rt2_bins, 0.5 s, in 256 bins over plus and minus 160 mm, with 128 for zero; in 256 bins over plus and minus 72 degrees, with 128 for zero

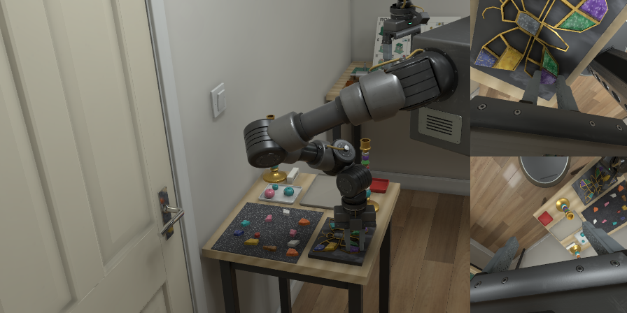R 315 -31 484, 0 0 -100, 0 100 0, 110. L 234 268 29, 0 0 -100, -70 -71 0, 26. Camera -698 1339 989, 73 -54 -42, -62 -78 -9

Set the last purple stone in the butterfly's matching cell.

0 128 128 128 128 128 128 0 128 128 128 128 128 128 166
